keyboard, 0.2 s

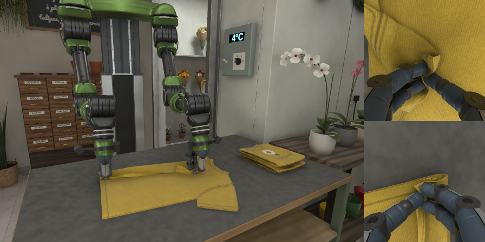R -255 339 682, -14 93 34, -31 -37 88, 0, tips 0 -9 145, 12 4 147, -12 2 147. L 48 337 726, -13 94 32, 38 35 -86, 0, tips 0 8 145, 12 -4 147, -12 -5 147. Base. Camera 1166, 0 22 98, 100 -1 0

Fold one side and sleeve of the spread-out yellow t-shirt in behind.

L> s1
